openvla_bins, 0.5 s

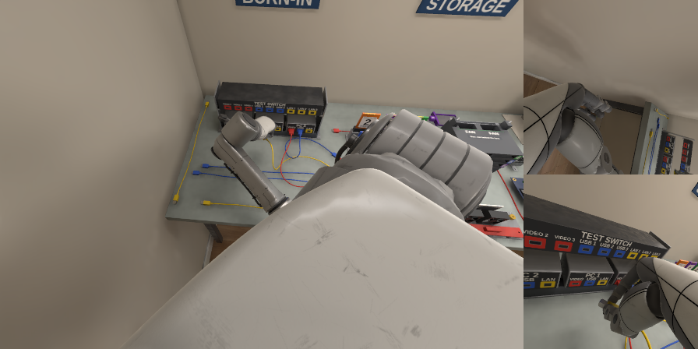R -6 -140 822, -6 33 94, 69 -66 28, 0, tips 20 55 128, 15 77 136, 7 49 67, -11 47 60. L -269 473 531, 40 -85 34, 56 -6 -83, 104, tips 9 10 133, 25 -112 135, 6 -113 135, -11 -113 131. Base. Head -47 59. Camera 751, 0 -52 -85

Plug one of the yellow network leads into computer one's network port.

60 140 144 139 86 72 0 128 128 128 128 128 128 128 128 128 128 128 128 128 128 128 128 128 128 255 128 128 128 128 128 128 128 128 128 128 128 128 128 128 128 128 128
